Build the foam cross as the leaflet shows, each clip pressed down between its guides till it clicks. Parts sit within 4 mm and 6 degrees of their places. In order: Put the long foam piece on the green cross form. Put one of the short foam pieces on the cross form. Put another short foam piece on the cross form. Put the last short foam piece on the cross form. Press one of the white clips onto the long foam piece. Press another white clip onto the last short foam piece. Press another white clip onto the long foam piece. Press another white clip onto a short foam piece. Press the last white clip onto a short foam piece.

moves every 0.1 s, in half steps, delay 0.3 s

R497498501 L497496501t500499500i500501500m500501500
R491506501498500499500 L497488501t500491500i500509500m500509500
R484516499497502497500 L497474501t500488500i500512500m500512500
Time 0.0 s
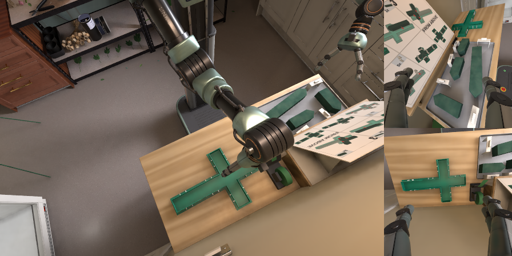C569 R533655280500600500591500543126t500425646i512574647m488574647e496623345 L638679377468561427430536561126t500575645i512426647m488426647e625604482

R467534497493504495500 L489472494504502499500t500489500i500511500m500511500
R452550498489506494500 L479480482510502497500t500492500i500511500m500511500
R441562500487506494500 L469486472513502498500t500494500i500511500m500511500
R436560501486506493500 L466492471516504497500t500494500i500511500m500511500
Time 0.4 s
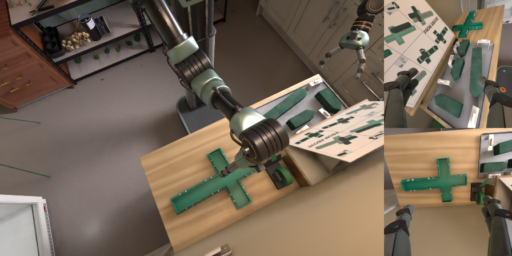C569 R532658280501600499591500542126t500425646i512574647m488574647e494625346 L638676377467561428430535562112t500565646i512436647m488436647e627600482

R434556507483506494500 L460500475520504496500t500494500i500511500m500511500
R433552510482506496500 L452504479523504495500t500493500i500511500m500511500
R431546516482504496500 L443508488525506494500t500492500i500510500m500510500
R428544519480502495500 L433514498528506493500t500492500i500504500m500504500
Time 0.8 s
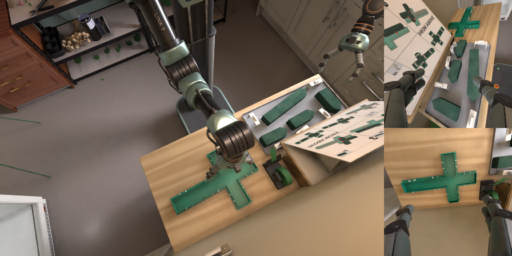C569 R520670279505599489593499538126t500425646i512574647m488574647e485635353 L632675372467569435432530567090t500557646i512449647m488449647e627603480

R425536527478500497500 L428524505530506493500t500491500i500503500m500503500
R422532534478498497500 L425536503532506494500t500499500i500501500m500501500
R425520544476494496500 L433548498530506493500t500495499i500509499m500509499
R429512552473492497500 L441558488527506495500t500499500i500501500m500501500
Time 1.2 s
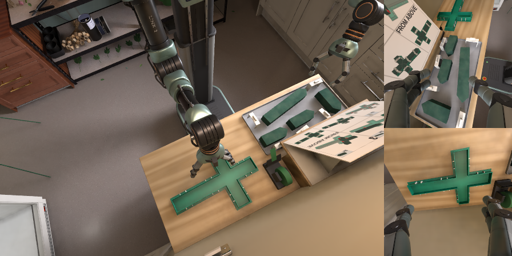C569 R506680282508597475594502535126t500425646i512574647m488574647e471644364 L620678370467581451435519574072t500548646i512459647m488459647e620616476

R439498559474488495500 L453568484523504495500t500496500
R448486569475484493500 L462578481518504496500t500497500
R462474573477482492500 L474582484514504496500
R476468576479482493500 L482584490
